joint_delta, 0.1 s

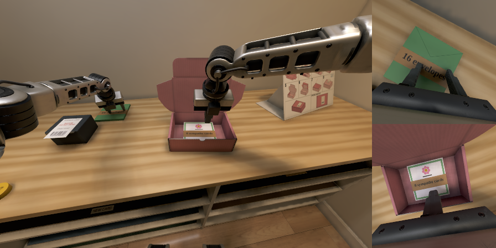R joints 115 25 -112 100 -84 71 72, 482 -79 123, 26 0 -96, 0 -100 0, 0. L joints 90 30 -111 38 -89 54 36, 690 378 27, 43 18 -89, 39 -92 0, 60. Torso joints 320. Base. Head 0 40. Camera 124 0 402, 76 0 -64, 0 -100 0

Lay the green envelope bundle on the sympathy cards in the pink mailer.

R500499500498501500499500 L506469499532502540545501 B500500500
